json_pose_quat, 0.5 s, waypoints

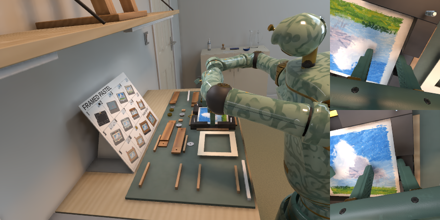R 435 -329 37, 4 18 -98, 5 -98 -17, 43. L 437 -189 36, 2 -13 -99, -5 99 -13, 43. Base. Camera 417 807 531, 21 -89 -40, -98 -19 -10
{"right": {"position": [0.435, -0.329, 0.037], "rotation": [0.088, -0.996, -0.024, -0.024], "gripper": 0.043}, "left": {"position": [0.437, -0.189, 0.036], "rotation": [0.010, -0.026, 0.998, -0.064], "gripper": 0.043}, "base": [0.000, 0.000, 0.000]}

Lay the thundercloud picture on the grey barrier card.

{"right": {"position": [0.435, -0.335, 0.053], "rotation": [0.089, -0.995, -0.030, -0.019], "gripper": 0.041}, "left": {"position": [0.437, -0.182, 0.053], "rotation": [0.009, -0.030, 0.997, -0.071], "gripper": 0.041}, "base": [0.000, -0.001, -0.001]}
